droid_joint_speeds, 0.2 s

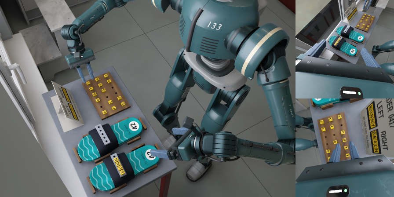R joints 15 56 -18 99 -96 80 -62, 424 -306 105, 9 50 -86, 98 -20 -1, 27. L joints 23 52 -8 118 93 -77 131, 438 200 294, 31 -72 -62, -95 -19 -26, 110. Torso joints 466. Base. Camera 772 495 1179, -37 -43 -83, -77 64 1

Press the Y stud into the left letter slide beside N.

[-0.34, 0.08, 0.08, -0.36, 0.12, -0.24, -0.55, 0.75, 0.00, 0.00, 0.00, 0.00, 0.00, 0.00, 0.00, 0.00, 0.000, 0.000, 0.000, 0.00]
